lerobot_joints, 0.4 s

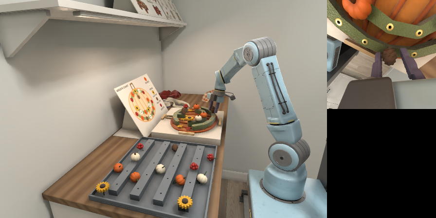R joints 33 20 -25 107 4 70 -132, 366 -330 948, 15 14 -98, 69 -73 0, 38. Torso joints 408. Base. Camera 291 802 1363, 30 -89 -34, -95 -31 -4
{"j1.pos": 32.6, "j2.pos": 20.1, "j3.pos": -25.0, "j4.pos": 106.6, "j5.pos": 4.1, "j6.pos": 69.8, "j7.pos": -131.7, "grip.pos": 53, "t1.pos": 408.2, "forward.pos": 0.0, "left.pos": 0.0, "turn_left.pos": 0.0}

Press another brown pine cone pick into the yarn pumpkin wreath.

{"j1.pos": 29.6, "j2.pos": 14.4, "j3.pos": -24.4, "j4.pos": 106.6, "j5.pos": -1.5, "j6.pos": 74.5, "j7.pos": -129.5, "grip.pos": 53, "t1.pos": 408.3, "forward.pos": 0.0, "left.pos": -0.3, "turn_left.pos": 0.0}
